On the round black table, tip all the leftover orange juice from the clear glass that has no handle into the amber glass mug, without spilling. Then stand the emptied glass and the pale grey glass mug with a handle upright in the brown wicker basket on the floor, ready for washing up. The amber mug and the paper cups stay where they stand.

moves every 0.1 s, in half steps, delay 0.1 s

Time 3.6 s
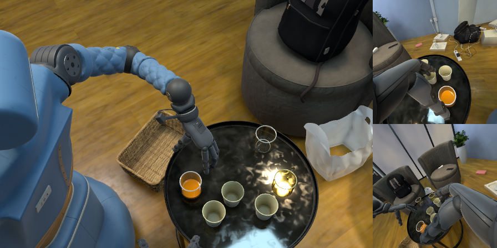C556 R482703309495549587599511499096t517487622i529606624m506607625r482607621e402706224 L494746386475594478416490553096t517513622i529394623m506393625r482393621e442722469

R502550500e510558500 L500550500e511538508
R500546500e506554499 L500546500e507536507
R496538499e507548497 L496538501e507534507
R496534499e507546495 L498532502e511532508
R496524501500500498500e511544496 L498524500e515528508
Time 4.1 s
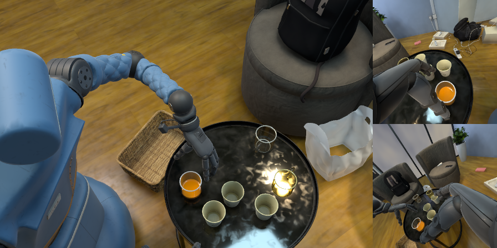C556 R483716309495549587599512499096t517487622i529606624m506607625r482607621e403720224 L494759386474594479416489553096t517513622i529394623m506393625r482393621e443731472

R496508501e513532496 L498508500498500498500e515518508
R496496501e508514499
Re504504503
hold
hold
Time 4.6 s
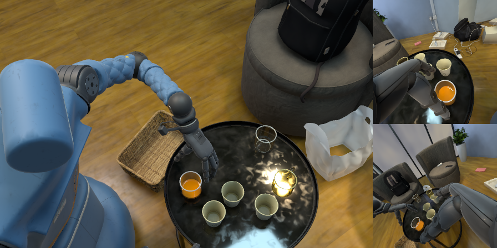C556 R482718310495549587599511499096t517487622i529606624m506607625r482607621e405726223 L494761386475594478416490553096t517513622i529394623m506393625r482393621e446734474

L498512498500496500500
L497526495502492500500
R498498500 L495542493502490500500
L494554489500490500500
L490558486500494500500
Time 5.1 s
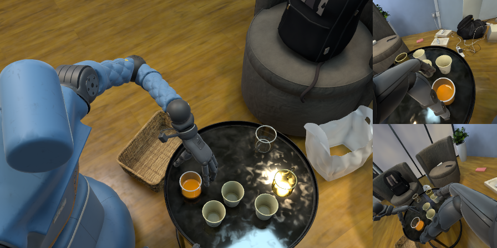C556 R482718309495549587599511499096t517487622i529606624m506607625r482607621e405726223 L494770385476594477413489547096t517513622i529394623m506393625r482393621e442739472

L488552488500496500500
L489540490
L491528493
L494514497
hold
